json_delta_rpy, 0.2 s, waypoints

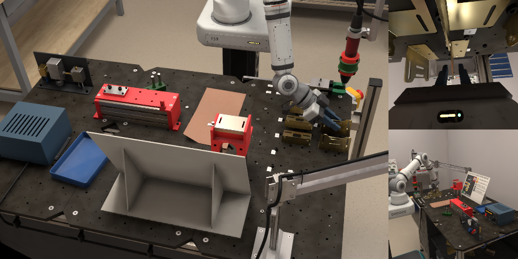R 525 452 48, 0 78 -62, -100 0 0, 26. Camera 1741 379 1125, -69 -24 -68, -27 96 -6

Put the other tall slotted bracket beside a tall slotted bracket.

{"arm": {"position": {"x": -0.4, "y": -21.0, "z": 16.7}, "rotation": {"roll": 0.0, "pitch": -0.1, "yaw": -0.1}}}
